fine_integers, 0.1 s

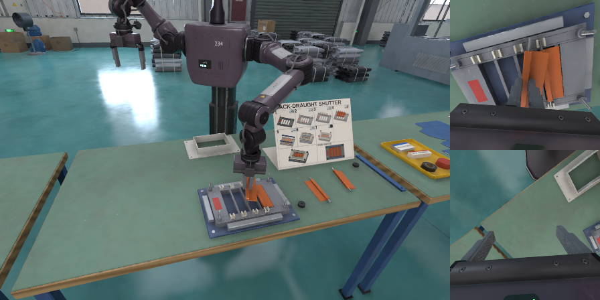R 344 -294 1213, 0 0 -100, 0 100 0, 110. L 571 275 880, -1 0 -100, -20 98 0, 11. Base. Camera 1224 345 1449, -82 -20 -54, -26 97 3
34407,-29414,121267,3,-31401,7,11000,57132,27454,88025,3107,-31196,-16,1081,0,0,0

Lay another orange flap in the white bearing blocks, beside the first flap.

34398,-29440,121247,3,-31405,11,11000,57915,27841,87199,5616,-30895,-12,0,-24,-4,-2
